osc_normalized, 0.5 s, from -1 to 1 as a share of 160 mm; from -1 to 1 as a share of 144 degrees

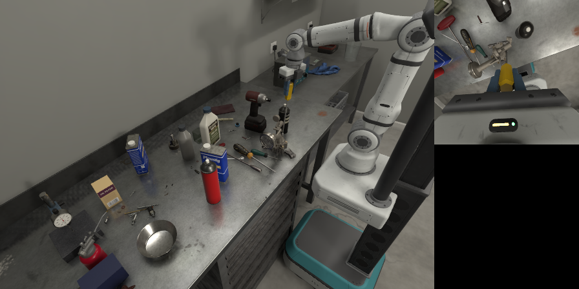R 400 38 314, 5 1 -100, -29 -96 -2, 25. Base. Camera -59 950 853, 56 -53 -64, -74 -67 -10

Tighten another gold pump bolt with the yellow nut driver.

[-0.009, 0.004, -0.001, 0.000, 0.000, 0.000, 0.73, 0.000, 0.000, 0.000]
